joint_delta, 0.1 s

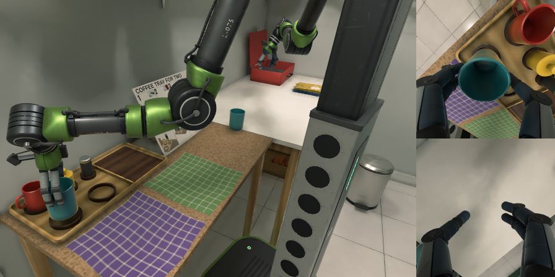R joints 54 35 67 36 -106 61, 501 -678 250, 19 -22 -96, -38 -92 14, 56, tips 0 -37 145, 12 36 147, -12 36 147. L joints 55 13 78 39 -88 93, 404 570 113, -2 1 -100, 86 -51 -2, 68, tips 0 42 145, 12 -43 147, -12 -44 147. Torso joints 785. Base. Camera -248 739 592, 56 -68 -47, -76 -65 5

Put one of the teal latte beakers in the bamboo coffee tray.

R500500500500500500501t500499500i500500500m500500500 L499503473501519486485t500486498i500511499m500512499 B500500500
